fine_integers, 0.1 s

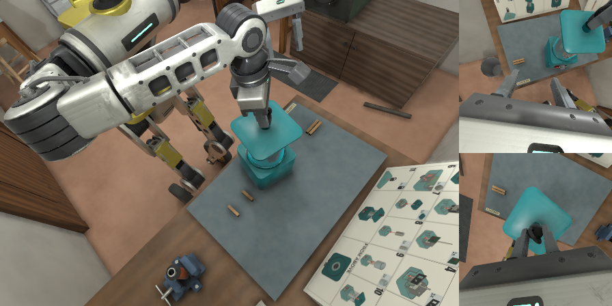R 474 -18 270, 14 7 -99, 44 -90 0, 28. L 413 182 270, 45 -36 -82, -62 -78 0, 65. Base. Camera 648 -292 707, -37 32 -87, 81 57 -14
47363,-1840,26951,-30150,-7052,-2348,2760,41260,18185,27010,26631,-9354,8382,6504,0,0,0

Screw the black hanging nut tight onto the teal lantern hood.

47369,-1841,26511,-30149,-7050,-2348,1773,41265,18178,27013,26631,-9357,8373,6504,20,-14,-4
